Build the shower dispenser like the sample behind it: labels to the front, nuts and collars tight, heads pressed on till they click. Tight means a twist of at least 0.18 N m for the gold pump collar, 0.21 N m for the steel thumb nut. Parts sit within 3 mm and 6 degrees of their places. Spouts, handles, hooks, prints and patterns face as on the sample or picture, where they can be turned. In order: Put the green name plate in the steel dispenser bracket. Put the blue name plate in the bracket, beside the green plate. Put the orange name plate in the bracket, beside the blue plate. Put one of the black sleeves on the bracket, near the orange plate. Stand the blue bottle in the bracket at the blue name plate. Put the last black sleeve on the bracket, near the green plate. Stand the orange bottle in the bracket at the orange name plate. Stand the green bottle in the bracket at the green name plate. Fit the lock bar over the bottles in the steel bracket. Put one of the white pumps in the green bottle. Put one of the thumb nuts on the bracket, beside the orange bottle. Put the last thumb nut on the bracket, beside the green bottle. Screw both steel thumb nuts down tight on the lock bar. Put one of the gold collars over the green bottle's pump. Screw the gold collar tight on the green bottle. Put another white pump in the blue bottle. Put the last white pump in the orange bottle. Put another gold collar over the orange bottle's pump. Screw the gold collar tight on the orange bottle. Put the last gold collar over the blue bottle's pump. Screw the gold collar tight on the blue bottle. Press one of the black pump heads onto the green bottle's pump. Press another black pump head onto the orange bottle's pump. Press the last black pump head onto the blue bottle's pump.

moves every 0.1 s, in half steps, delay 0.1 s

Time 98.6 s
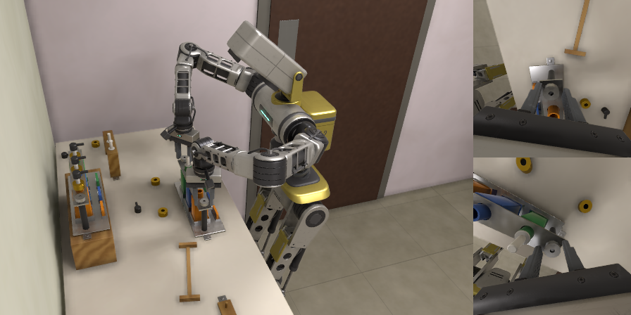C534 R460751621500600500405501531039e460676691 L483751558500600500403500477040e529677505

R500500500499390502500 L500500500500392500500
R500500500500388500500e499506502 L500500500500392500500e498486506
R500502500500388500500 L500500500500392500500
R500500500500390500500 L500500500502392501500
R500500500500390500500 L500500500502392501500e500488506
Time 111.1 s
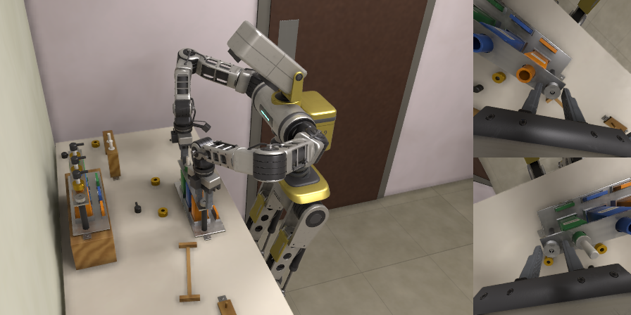C534 R460751621501600500531500405028e459682692 L483751558500600500572500431029e528674506

R499500497500552500500 L500500500500550500500
R499500497500592500500 L500500500500588500500
R499500497500608500500e503488497 L500500500500606500500e499510496
R499500497500612500500 L500500500500608500500
R499500497500612500500 L500500500500608500500
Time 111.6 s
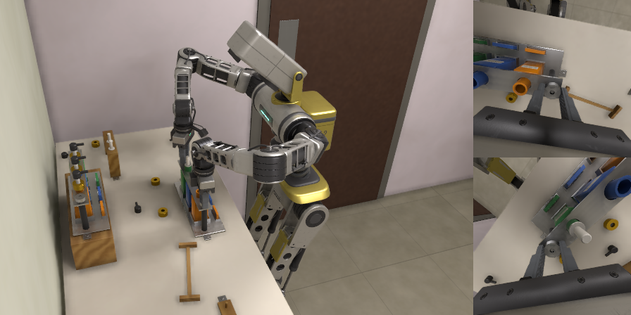C534 R460751621500600500457500410028e459680692 L483751558500600500507500400029e528676506

R501500498500612500500 L500500500500608500500e501508496
R501500498500612500500 L501500498500608500500
R501500498500612500500e502486494 L501500498500608500500
R500500500500610500500 L499500497500608500500
R500500500501610498500 L499500497500608500500e501506498
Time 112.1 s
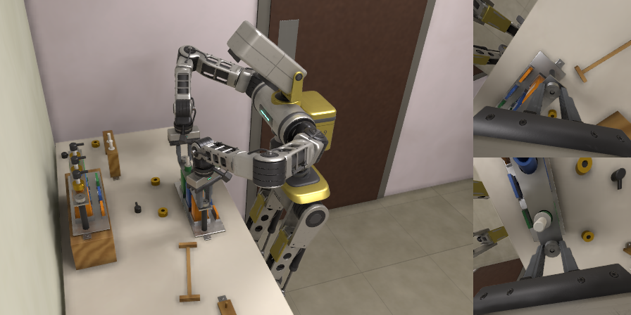C534 R460751621500600499401500490028e460678691 L483752558500600500420500440029e528678505

R500500500501610498500 L499500497500608500500
R501500498501610498500e502488494 L499502497500608500500
R501500498501610498500 L499502497500608500500
R501500498501612498500 L497502497500608500500e501504498
R501500498500612500500 L497502497500608500500
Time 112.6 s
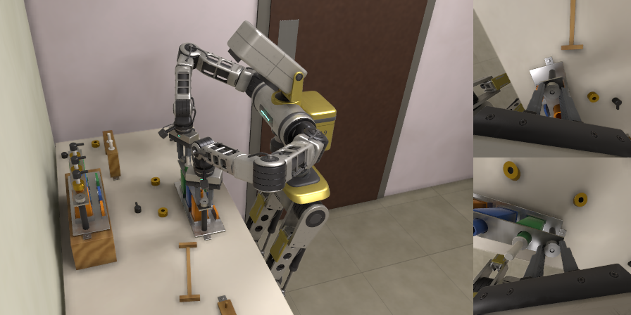C534 R460751621500600500439500580028e460675690 L483752558500600500406500535029e529680504

R501500498500610500500e504484495 L497502497500608500500
R501500498500610500500 L497502497500608500500
R501500498498610499500 L497502497500608500500e501502498
R501500498498610499500 L495502496499608502500
R501500498501610498500e505482493 L494502498499608502500
